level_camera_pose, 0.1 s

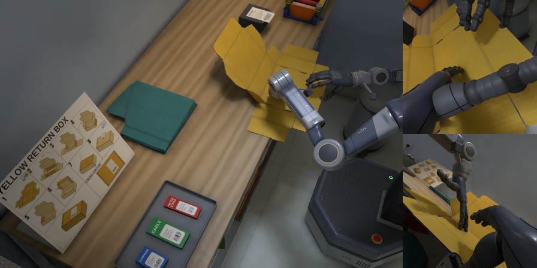R 457 1178 1112, -71 70 -3, -70 -71 -4, 96, tips 14 -12 123, 21 106 124, 4 107 126, -13 107 121, -28 105 102. L 292 1197 1034, -6 98 -18, -28 -19 -94, 96, tips 122 -1 31, 27 -135 106, 3 -155 100, -16 -138 104, -33 -114 95. Base. Camera 2008, -1 79 61, 100 1 0
R614795528429570497430429496096t500500500i500500500m500500500r500500500l500500500 L573799508494598482472481406096t500500500i500500500m500500500r500500500l500500500 B500500500

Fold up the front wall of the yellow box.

R616795528428569497431428496096m500501499 L574802508493597477471476408096t500501499i502503502m505504505r504504503
